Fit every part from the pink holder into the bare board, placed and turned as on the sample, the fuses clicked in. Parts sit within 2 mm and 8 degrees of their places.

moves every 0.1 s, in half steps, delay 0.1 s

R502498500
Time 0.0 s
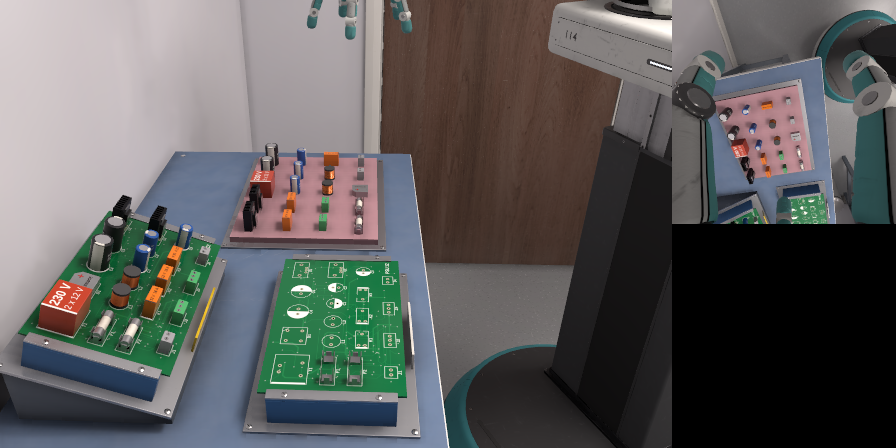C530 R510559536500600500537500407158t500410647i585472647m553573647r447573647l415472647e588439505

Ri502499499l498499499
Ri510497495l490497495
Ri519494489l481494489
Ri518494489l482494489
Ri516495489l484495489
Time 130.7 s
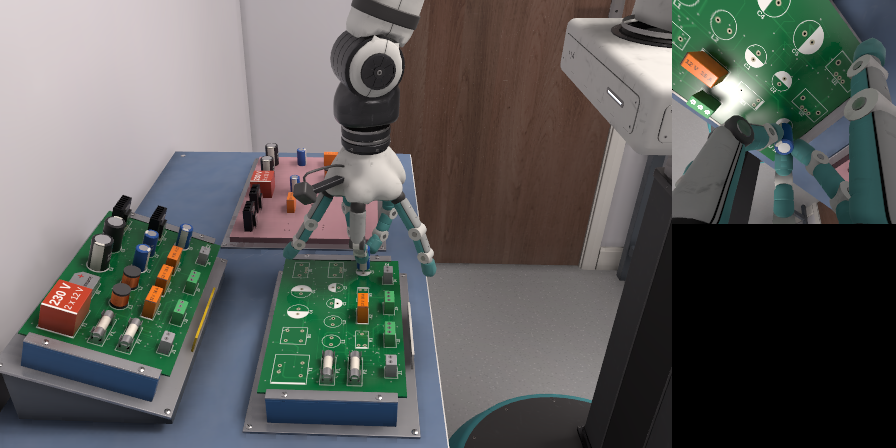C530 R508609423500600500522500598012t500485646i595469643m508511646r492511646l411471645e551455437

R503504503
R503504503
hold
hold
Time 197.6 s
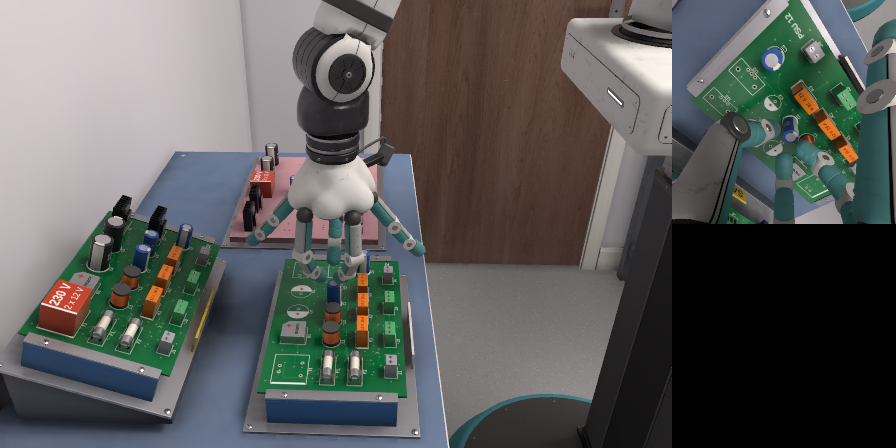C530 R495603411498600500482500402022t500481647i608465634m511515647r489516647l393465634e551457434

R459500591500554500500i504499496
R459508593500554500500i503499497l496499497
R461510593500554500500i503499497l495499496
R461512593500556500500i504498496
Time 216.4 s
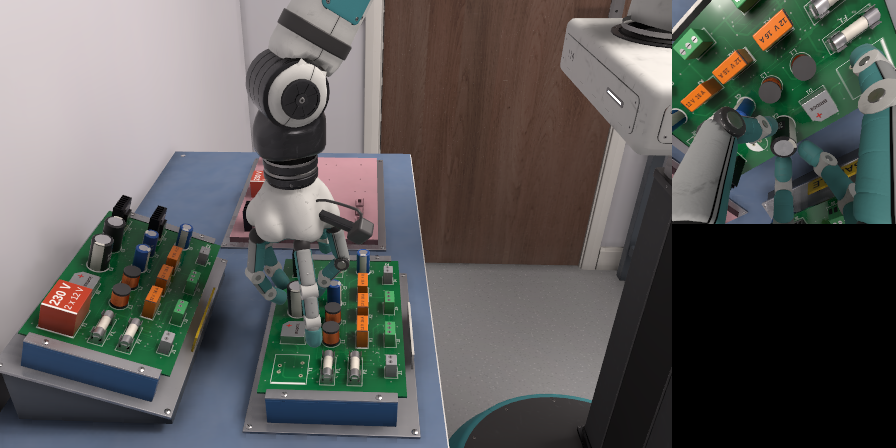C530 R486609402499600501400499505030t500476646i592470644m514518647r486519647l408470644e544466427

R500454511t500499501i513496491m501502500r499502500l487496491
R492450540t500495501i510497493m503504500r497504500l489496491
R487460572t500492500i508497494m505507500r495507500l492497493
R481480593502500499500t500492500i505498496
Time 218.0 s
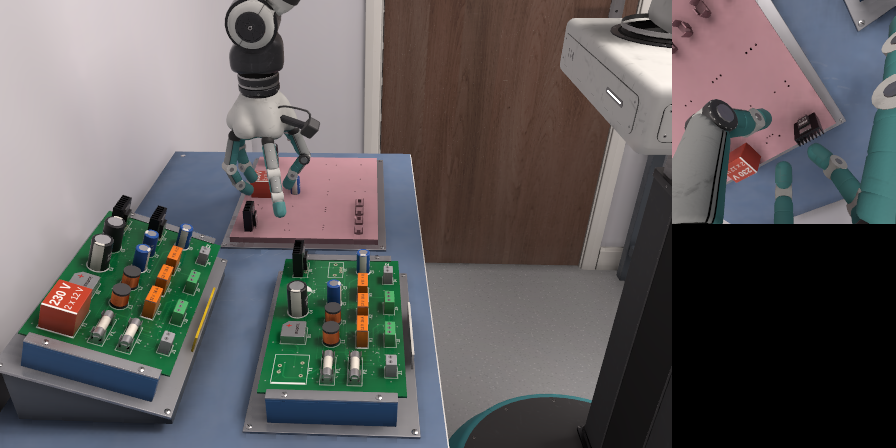C530 R469607474501600506400501505049t500468647i613463629m519526647r481526647l388463630e537469464

R480516596503500501500
R485516577
R490516556503500501500
R495510530
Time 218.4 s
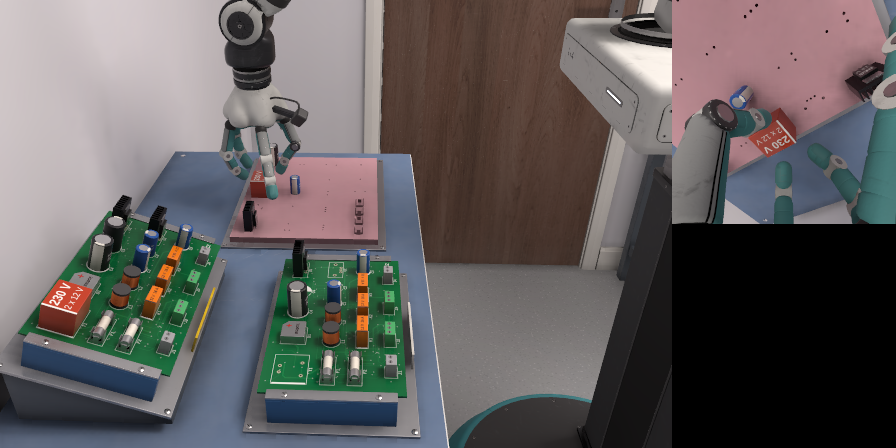C530 R465610491501600507400501505049t500468647i613464629m519526647r481526647l388463630e535475471

hold
hold
R502498499
hold
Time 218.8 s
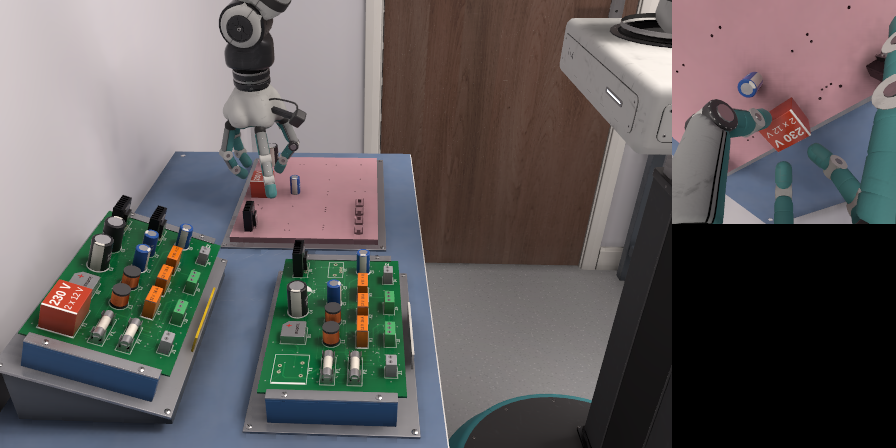C530 R465612495500600508400500505049t500468647i613464629m519526647r481526647l388463630e534476473

hold
R502498499
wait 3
R502510499
R504520499
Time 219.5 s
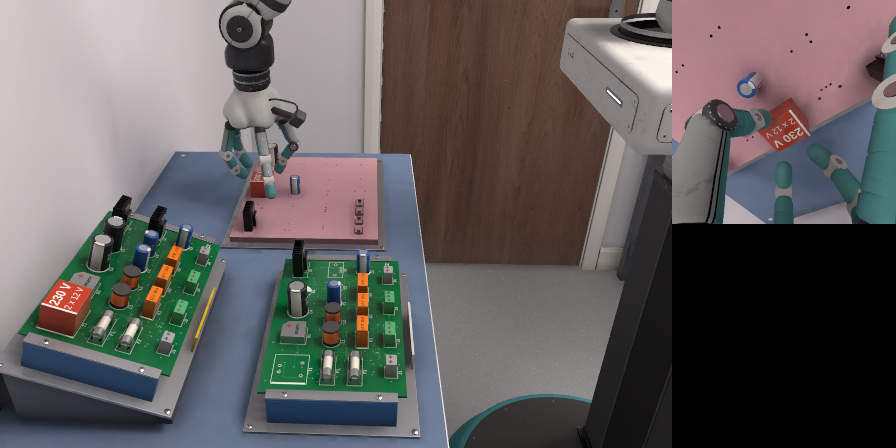C530 R464613495500600508400500505049t500468647i613464629m519526647r481526647l388463630e534477473

R504522499
R503518501
R503510501
hold
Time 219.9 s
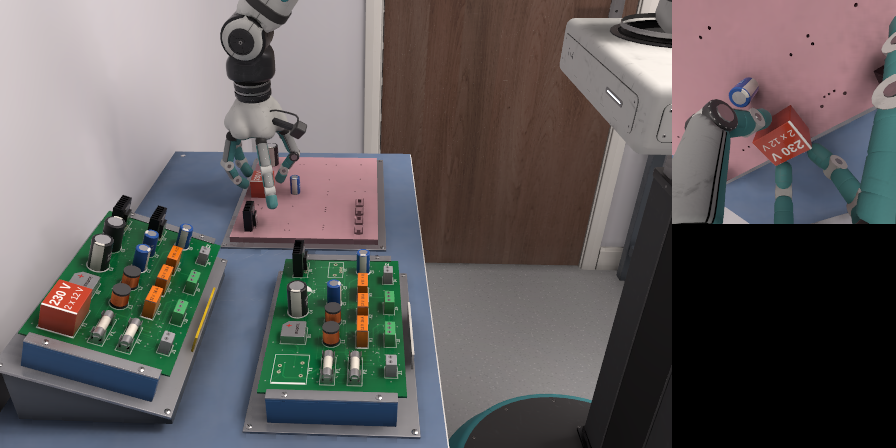C530 R465617495500600508400500505049t500468647i613464629m519526647r481526647l388463630e532480474

hold
Rt500502500m498498500r502498500
Rt500506500m497496500r504495500
Rm497496500
Rt500506500m497495500r504495500
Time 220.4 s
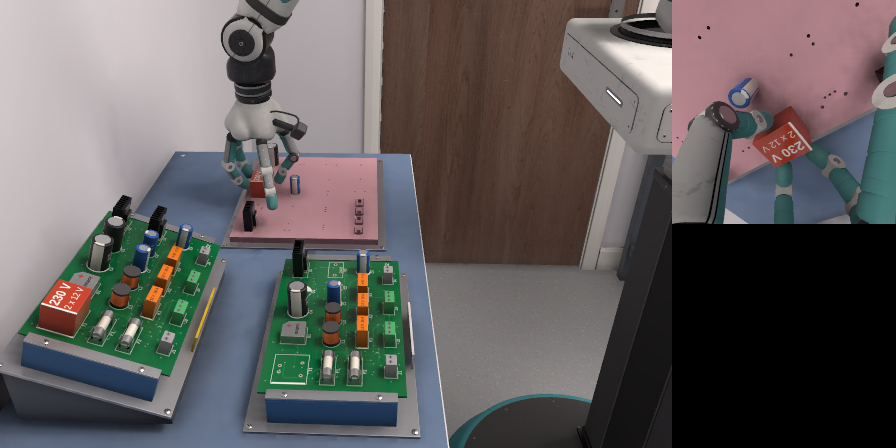C530 R465617495500600508400500505041t500472647i613464629m517524647r483523647l388463630e532480474

Rt500501500m496495500r501499500
Rt500504498m498497498r502496498
Rt500509496i496501503m495494496r505492496l503501503
Rt500515493i494502505m493490494r508489494l506502505
Rt500515493i494502505m493489494r508488494
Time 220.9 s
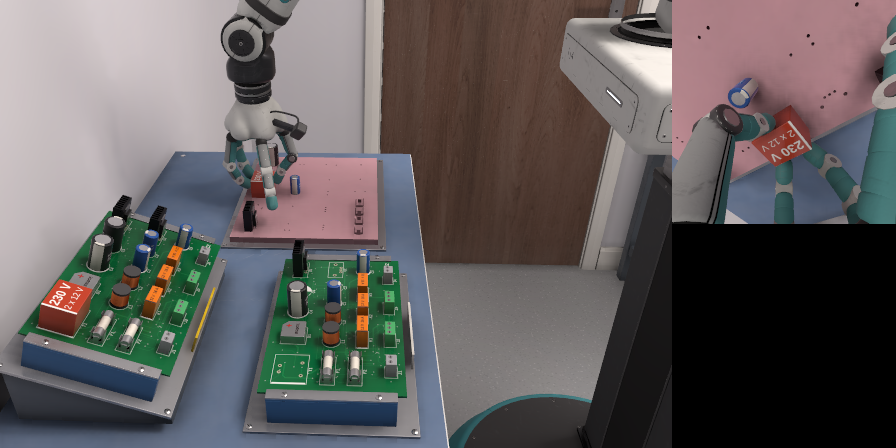C530 R465617495500600508400500505037t500473647i609464632m515522646r485522647l390464632e532480474

Rt500515493i494502505l506502505
Ri494502505l506502505
Ri494502504r506488494l506502505
Ri494502504l506502504
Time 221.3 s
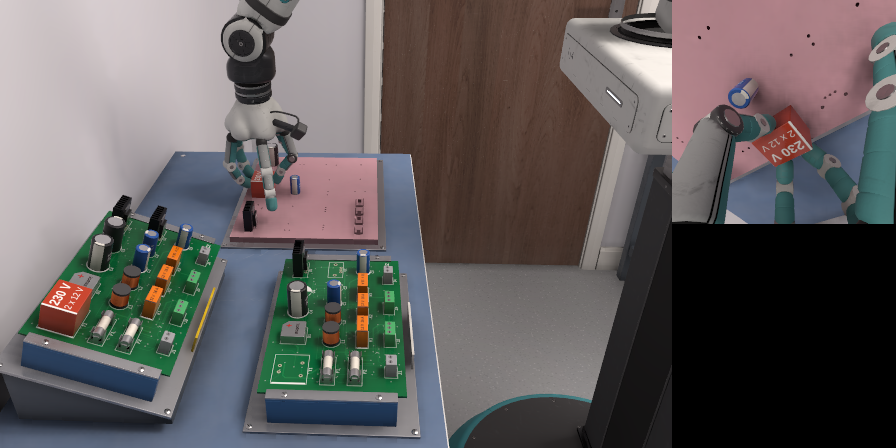C530 R465617495500600508400500505036t500474647i603467637m515522646r485522647l397466638e532480474

R502494499i494502504m495489495l506502504
R501478497i493502504l505502503
R503460490i493502504l506502503
R508448465i493502504r505488494l505502503
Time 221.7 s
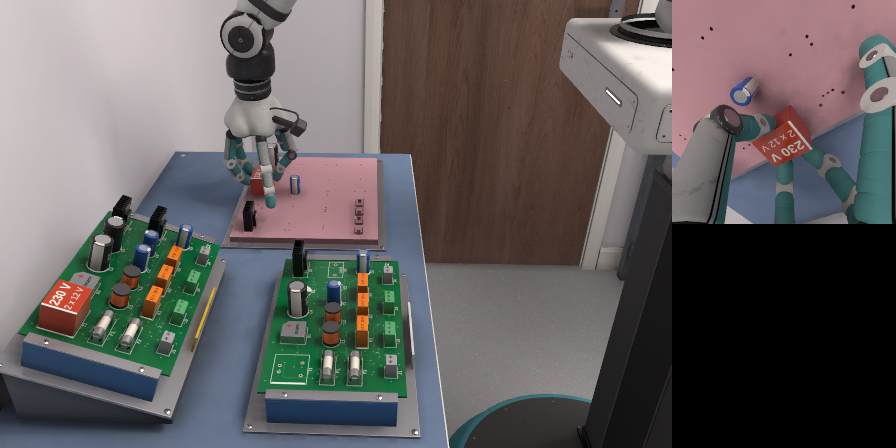C530 R465613494500600508400500505036t500474647i595469642m515521646r485521647l404469642e534477473

R514446437i494502503l505502502
R518456414l504501502
R519472400
R517482396l502501501
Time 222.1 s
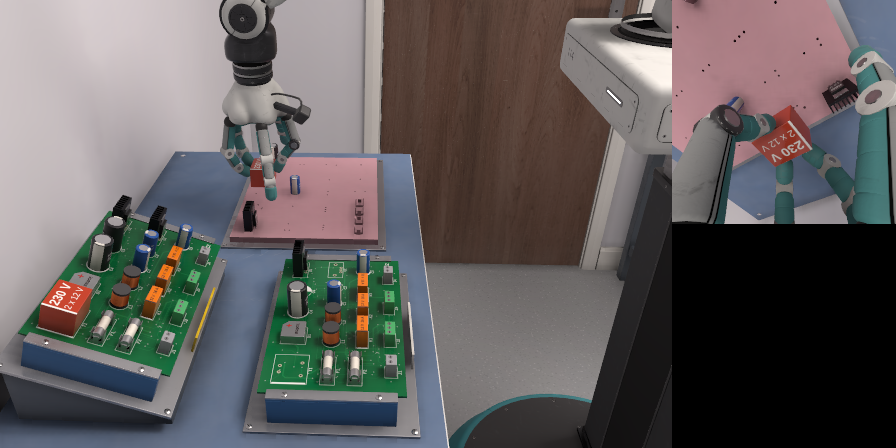C530 R468604477500600508400499505036t500474647i589471645m515521646r485521647l409470644e538468463

R518486398499500498500
R520486398
R520486398
R520484398m496489495r504487494
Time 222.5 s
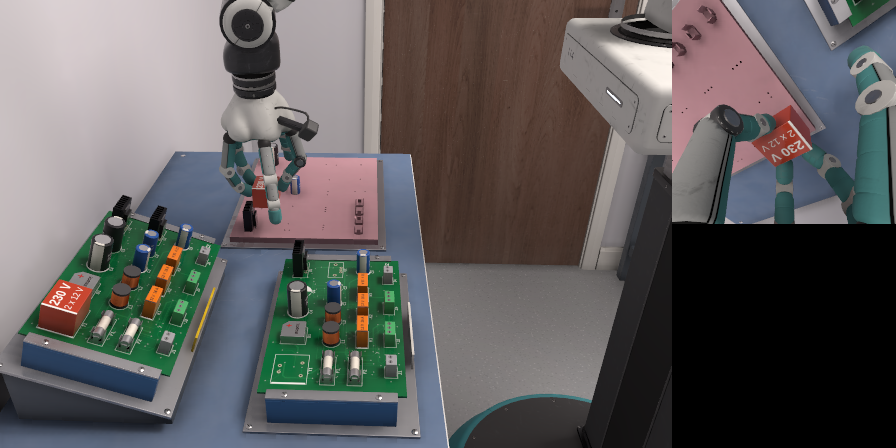C530 R472602454501600508400500505036t500474647i589471645m515521646r485521647l410471645e540464452

R520486398
R520486398
R518486398
R518486398
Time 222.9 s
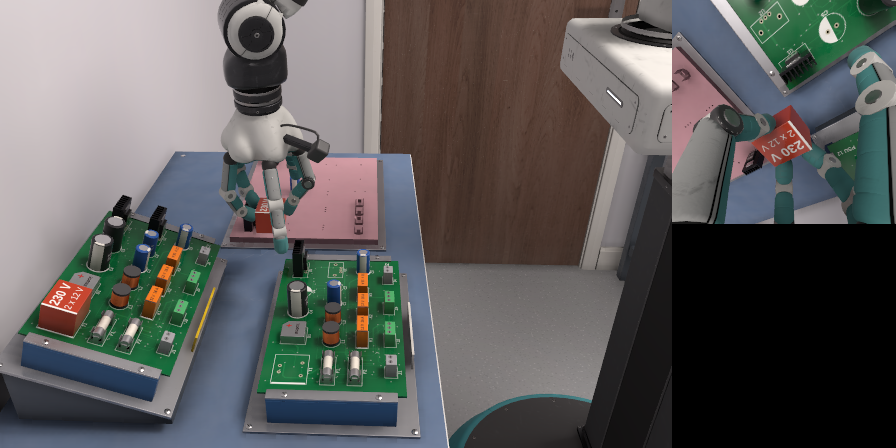C530 R476599431501600508400500505036t500474647i589471645m515521646r485521647l410471645e543462441

R518486398
R518484398
R520486398
R520486398
